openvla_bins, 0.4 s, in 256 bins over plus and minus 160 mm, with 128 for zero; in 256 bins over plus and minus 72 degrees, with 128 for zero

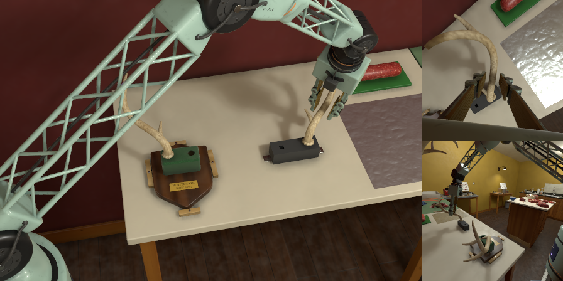R 331 -97 1660, -4 47 88, 84 50 -22, 42. Camera 1312, -2 -66 -75

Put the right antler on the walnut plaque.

128 128 128 128 128 128 61
